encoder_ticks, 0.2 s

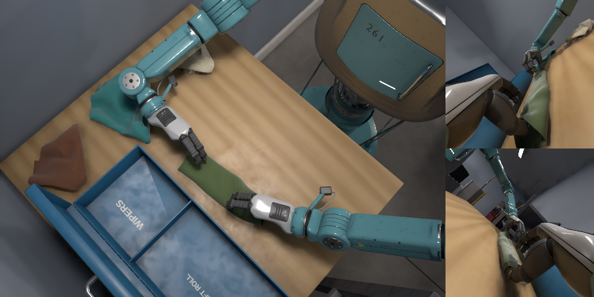R joints 51 22 -18 38 107 -88 -100, 554 -182 885, 8 66 -74, 8 74 67, 45, tips 15 15 124, 21 75 125, 4 76 125. L joints 86 25 -117 79 61 11 22, 565 -6 883, 24 -44 -86, -41 76 -50, 51, tips 13 -12 124, 21 -78 125, 4 -78 126. Torso joints 318. Base. Camera 700 41 1773, -22 -20 -96, -69 72 1
2626,2297,1843,2480,3270,1042,915,45,15,15,124,21,75,125,4,76,125,3024,2338,720,2943,2738,2170,2303,51,13,-12,124,21,-78,125,4,-78,126,318,0,0,2048

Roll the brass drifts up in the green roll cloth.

2616,2291,1844,2499,3270,1053,923,31,15,20,124,21,75,125,4,76,125,3023,2336,721,2941,2738,2172,2304,37,16,-17,124,21,-78,125,4,-78,126,318,0,0,2048
